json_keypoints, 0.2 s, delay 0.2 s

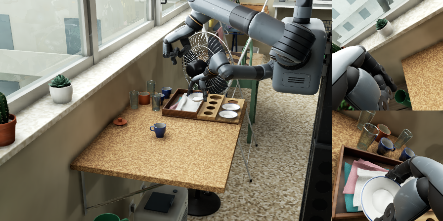R 483 -193 95, 3 4 -100, 87 -49 1, 84, tips 18 -3 124, 28 100 125, 6 95 125, -14 43 56. L 459 313 410, 1 0 -100, -96 -27 0, 0, tips 23 -44 81, 23 -47 124, 6 -44 75, -13 -40 67. Base. Camera 91 1618 794, 27 -88 -39, -96 -29 0
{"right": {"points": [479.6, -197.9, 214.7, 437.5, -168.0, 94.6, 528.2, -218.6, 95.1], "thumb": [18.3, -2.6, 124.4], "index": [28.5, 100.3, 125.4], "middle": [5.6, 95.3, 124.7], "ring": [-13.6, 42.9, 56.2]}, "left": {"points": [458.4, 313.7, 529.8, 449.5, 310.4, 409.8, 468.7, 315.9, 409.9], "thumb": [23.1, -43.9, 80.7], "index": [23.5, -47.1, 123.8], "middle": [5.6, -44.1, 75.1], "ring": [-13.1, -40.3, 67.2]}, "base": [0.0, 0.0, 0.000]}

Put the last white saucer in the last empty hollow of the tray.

{"right": {"points": [424.6, -267.0, 210.6, 394.2, -234.9, 90.5, 464.2, -290.3, 91.1], "thumb": [17.3, 3.4, 125.4], "index": [28.5, 96.2, 126.2], "middle": [5.6, 92.3, 124.7], "ring": [-13.4, 42.4, 56.6]}, "left": {"points": [458.2, 313.9, 529.6, 449.3, 310.7, 409.6, 468.6, 316.2, 409.7], "thumb": [23.1, -44.1, 80.8], "index": [23.5, -46.7, 124.0], "middle": [5.6, -44.0, 75.8], "ring": [-12.8, -39.8, 68.0]}}
